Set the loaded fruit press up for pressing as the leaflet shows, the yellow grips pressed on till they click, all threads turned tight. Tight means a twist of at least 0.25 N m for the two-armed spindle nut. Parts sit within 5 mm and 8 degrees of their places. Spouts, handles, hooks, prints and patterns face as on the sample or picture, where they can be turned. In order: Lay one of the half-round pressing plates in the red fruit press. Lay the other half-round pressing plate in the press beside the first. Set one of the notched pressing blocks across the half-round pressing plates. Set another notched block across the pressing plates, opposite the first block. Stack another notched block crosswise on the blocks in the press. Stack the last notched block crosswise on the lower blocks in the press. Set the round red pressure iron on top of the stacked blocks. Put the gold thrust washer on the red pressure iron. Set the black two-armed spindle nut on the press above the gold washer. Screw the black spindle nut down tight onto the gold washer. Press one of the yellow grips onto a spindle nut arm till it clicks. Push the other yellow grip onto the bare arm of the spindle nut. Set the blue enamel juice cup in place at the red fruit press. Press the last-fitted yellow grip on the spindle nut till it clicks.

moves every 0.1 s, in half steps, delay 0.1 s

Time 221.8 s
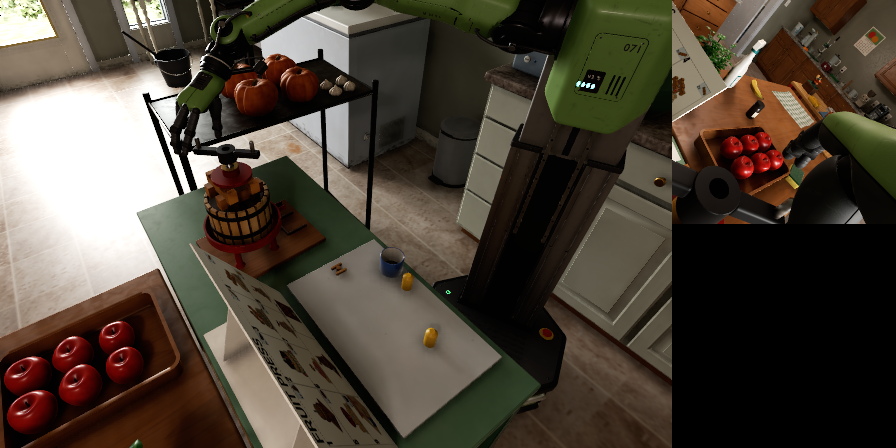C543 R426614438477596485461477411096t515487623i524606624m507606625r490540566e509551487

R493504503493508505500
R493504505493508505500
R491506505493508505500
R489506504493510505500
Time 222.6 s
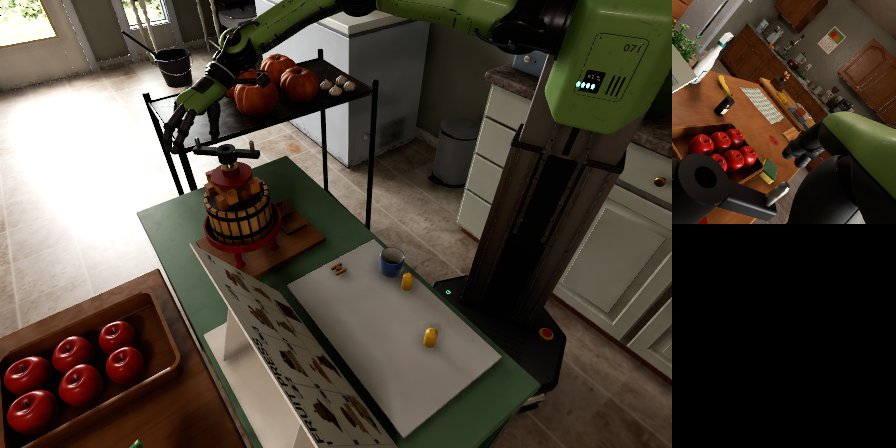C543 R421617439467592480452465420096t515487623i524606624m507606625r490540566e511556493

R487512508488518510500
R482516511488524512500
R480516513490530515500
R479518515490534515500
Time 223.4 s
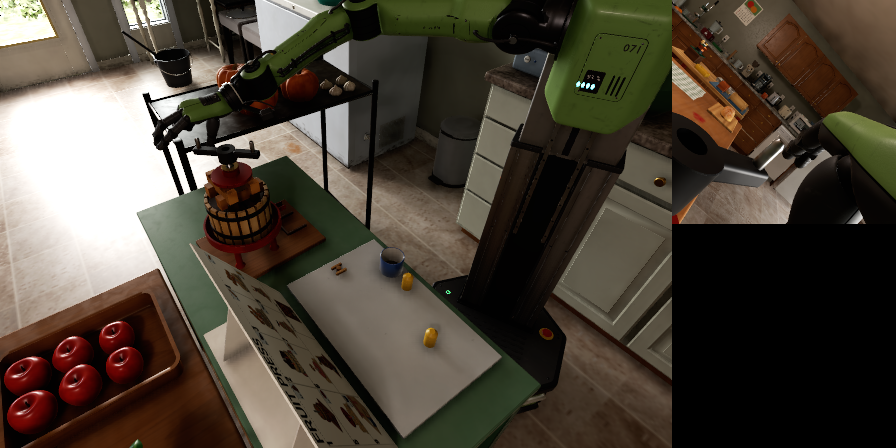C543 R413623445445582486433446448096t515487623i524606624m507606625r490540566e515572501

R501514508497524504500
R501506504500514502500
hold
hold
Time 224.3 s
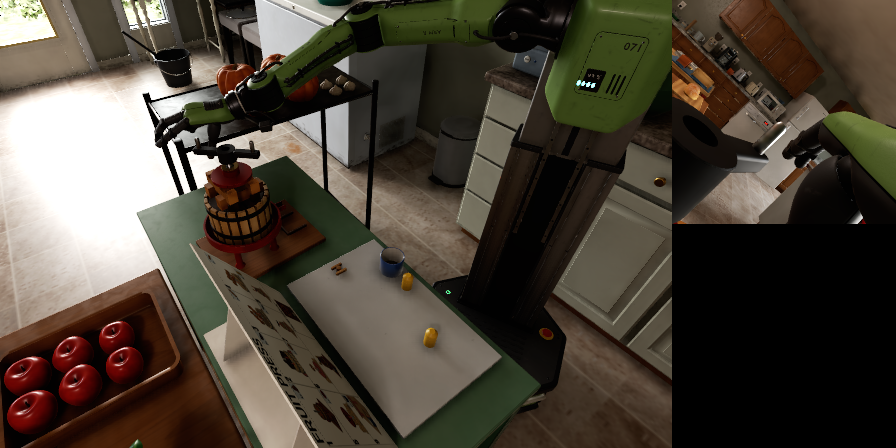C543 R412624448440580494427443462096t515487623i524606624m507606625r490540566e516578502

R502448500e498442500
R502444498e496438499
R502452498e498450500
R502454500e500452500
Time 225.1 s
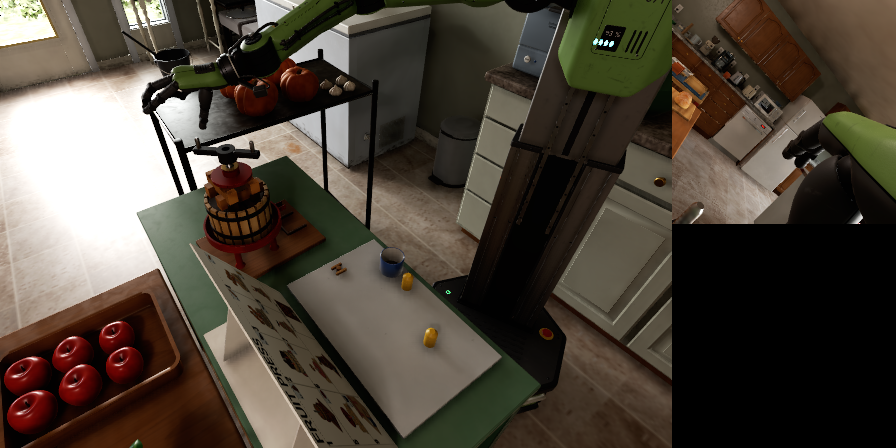C543 R413604448441580494427443462096t515487623i524606624m507606625r490540566e515558502

R502454500e500454500
R502458500e502462500
R500466500e504478501
R500480500e504488501
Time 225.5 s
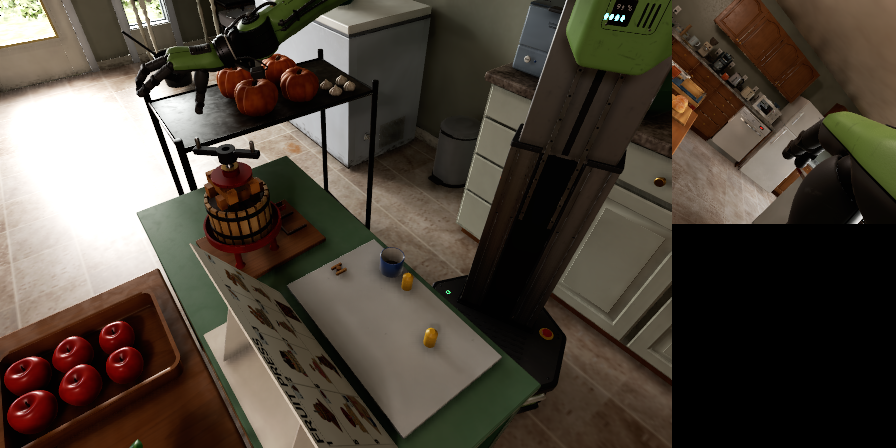C543 R413595448441580494427443462096t515487623i524606624m507606625r490540566e516548502

Re502498498
hold
hold
hold
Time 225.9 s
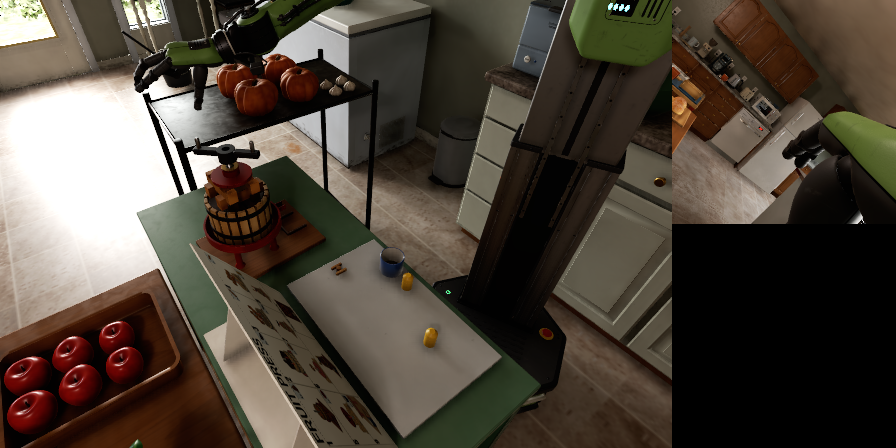C543 R413593448441580494427443462096t515487623i524606624m507606625r490540566e516547502

hold
R504500499500504500500
R508504499498510500500
R514508500496518497500
R522512500494526497500
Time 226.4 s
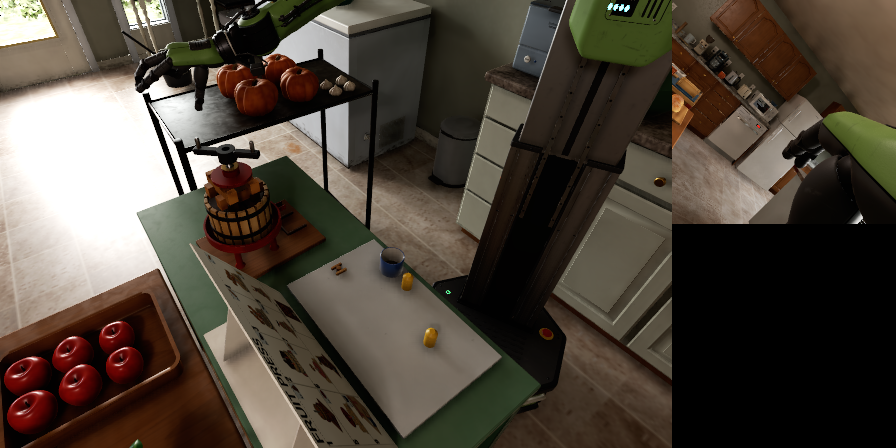C543 R413594448441580495426443464096t515487623i524606624m507606625r490540566e516548502

R530518501494532497500
R536522502493536495500
R538520504493538495500
R540520504493538493500
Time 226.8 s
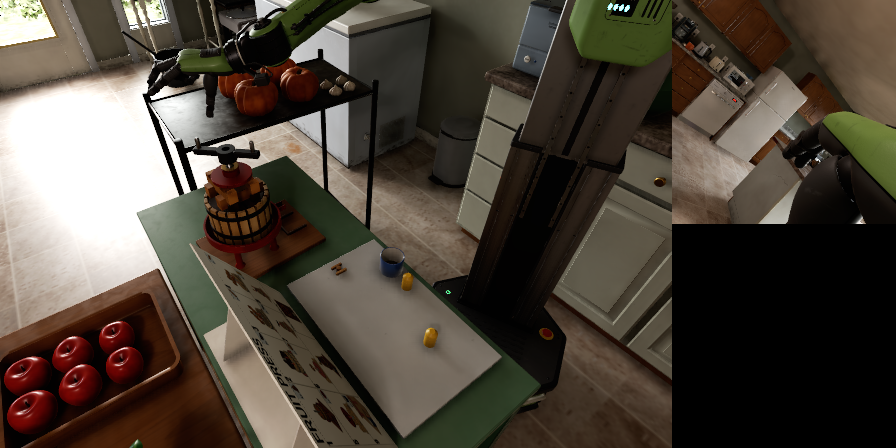C543 R419597448442582504419444484096t515487623i524606624m507606625r490540566e518553502

R539518506491536492500
R537516508491536492500
R537514510489536492500
R536516506489534490500
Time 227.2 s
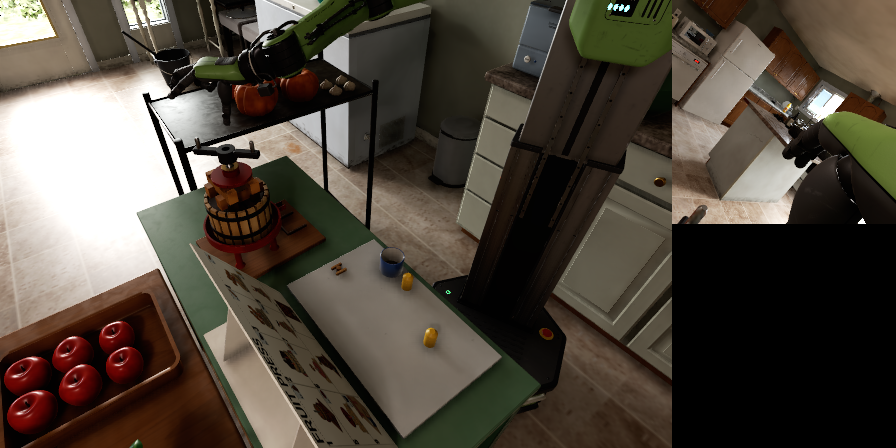C543 R427601450449585513415448510096t515487623i524606624m507606625r490540566e519562499

R535524499491522492500
R532534489493504495500
R526538478496484497500
R523538469498470498500
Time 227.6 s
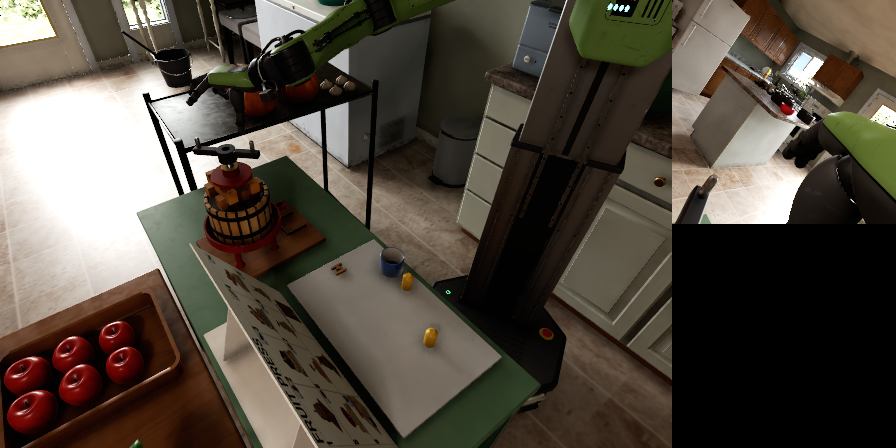C543 R434606450456589515415454526096t515487623i524606624m507606625r490540566e521568497

R518530464498466498500
R516522464498472498500
R511512467500480498500
R508506473500486498500
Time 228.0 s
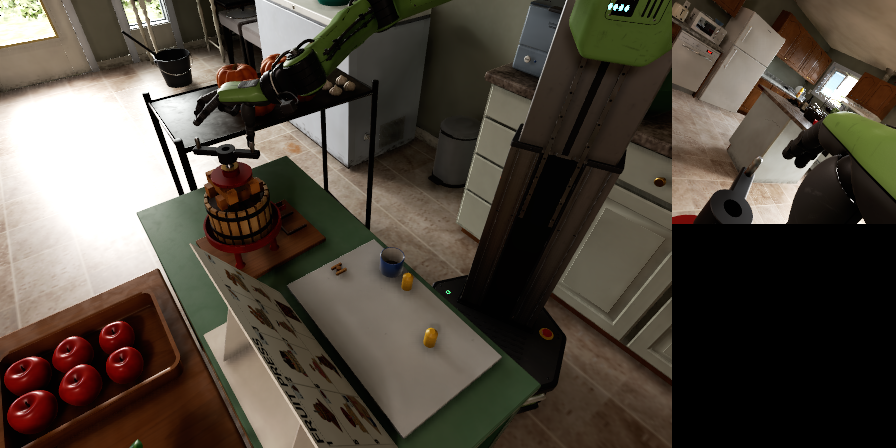C543 R438612443455589504411455508096t515487623i524606624m507606625r490540566e523567500

R503502482
hold
hold
hold
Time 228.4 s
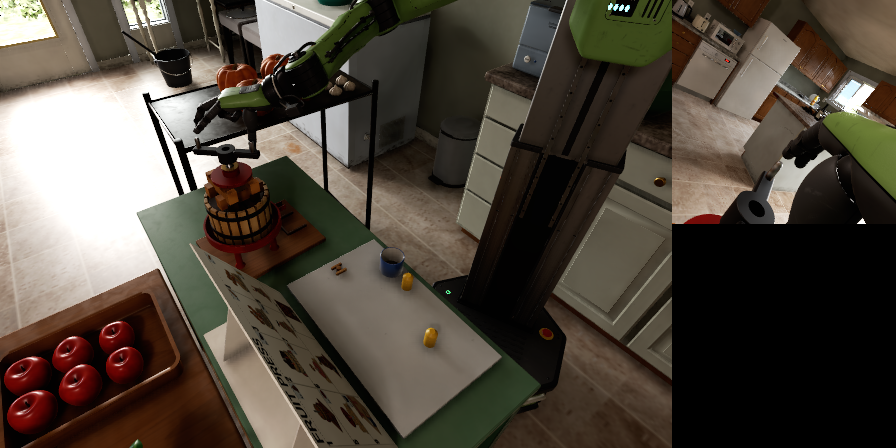C543 R439613439456590502410456503096t515487623i524606624m507606625r490540566e523569500

hold
R503502480500492500500
R501502458498484498500
R490502436498480498500
R472502425500480500500
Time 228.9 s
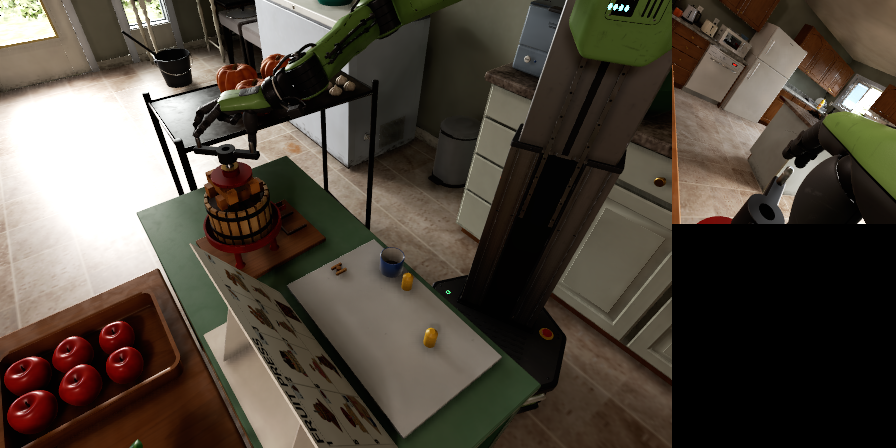C543 R440614435456590499410456498096t514487623i524606624m507606625r490540566e524571498

R447502429500486500500
R423500447500492500500
R410498481500500502500t502502501
R410498520500508502500t502502501
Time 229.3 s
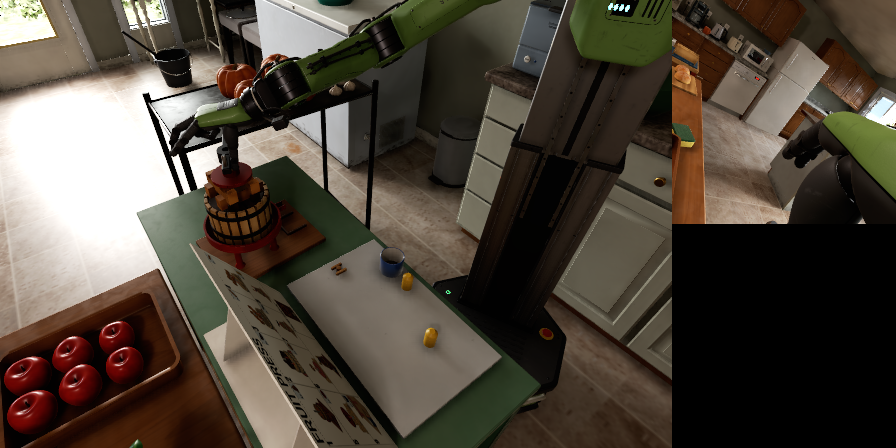C543 R430615421457590495411457489096t514486622i524606624m507606625r490540566e524582481

R423498563500514502500
R443496592500520502500t500502501
R478496610500524502500
R513498609500524502500
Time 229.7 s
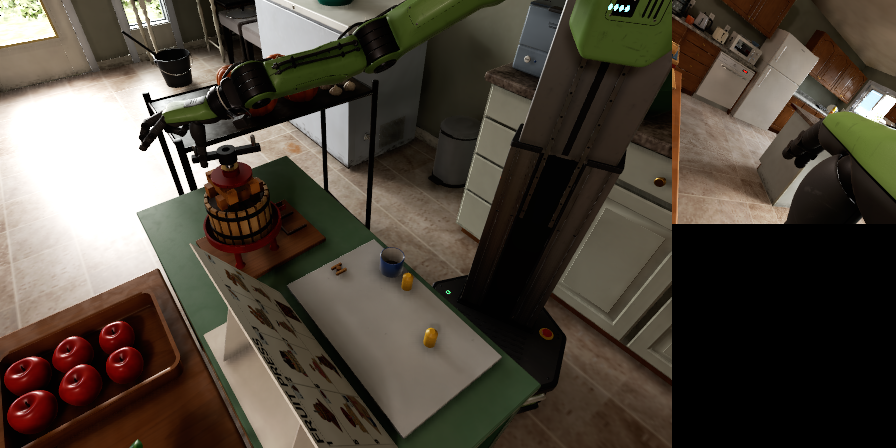C543 R414615430457590498410456497096t517487623i524606624m507606625r490540566e519578473

R546496591502524502500t498501500
R567496563502520502500t497500500
R585500528
R592502493502500500500
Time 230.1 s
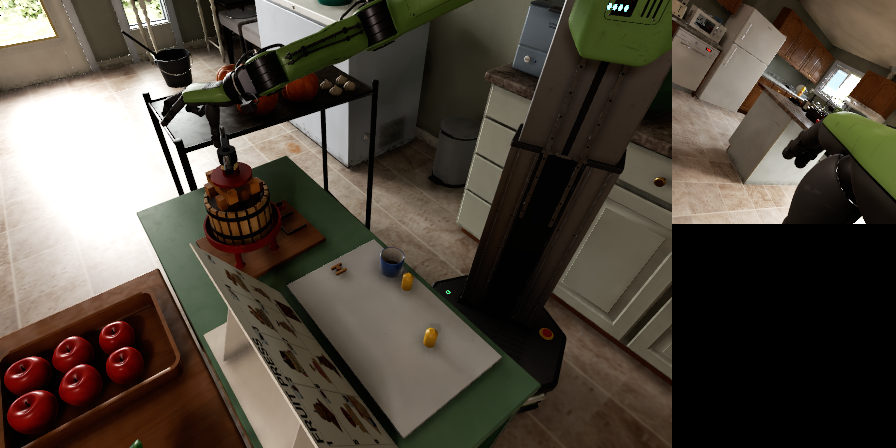C543 R421614450455589506411455511096t516490624i524606624m507606625r490540566e521572491

R587504451500484498500t498497499
R568506418499472496500t499497499
R534506400499468496500t500497499
R503506395499470496500t501497499
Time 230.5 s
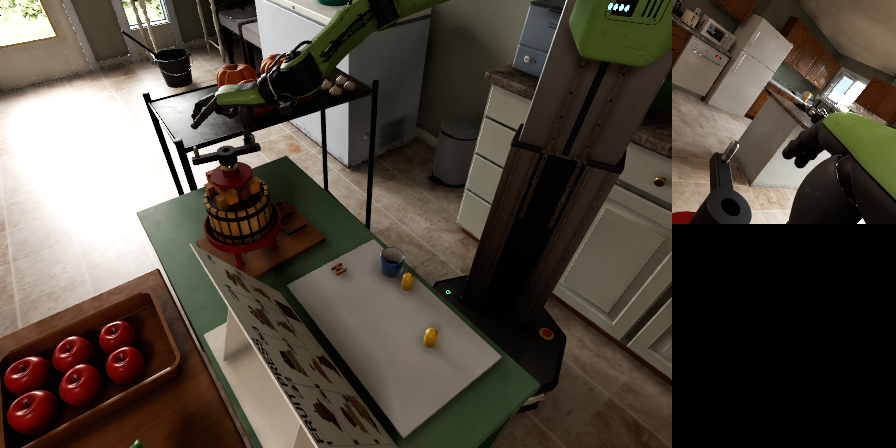C543 R438614442455589502411455503096t513489623i524606624m507606625r490540566e523567501

R469504406498478498500
R442502422500486500500t503499500
R422500455
R413500488500502502500t503502501
